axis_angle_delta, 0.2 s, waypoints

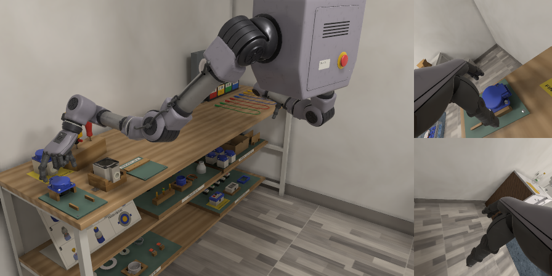R 392 -467 872, 4 -2 -100, -50 -87 0, 96, tips 15 -12 123, 26 105 124, 5 106 125, -16 106 122, -40 102 103. L 516 574 881, 1 0 -100, 25 -97 0, 96, tips 15 12 123, 26 -105 124, 5 -106 126, -11 -40 66, -27 -38 59. Base. Camera -620 908 1455, 70 -60 -39, -65 -76 1

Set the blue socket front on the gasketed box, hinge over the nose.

left position: -0.1 0.0 -1.0; rotation: 0.42 0.57 -0.70 0.7; gripper: 8.9; thumb: 0.0 -1.1 0.2; index: 0.0 0.5 0.1; middle: 0.0 0.5 0.0; ring: 0.0 0.0 0.0; little: 0.0 0.0 0.0
base: 0.0 0.0 0.0
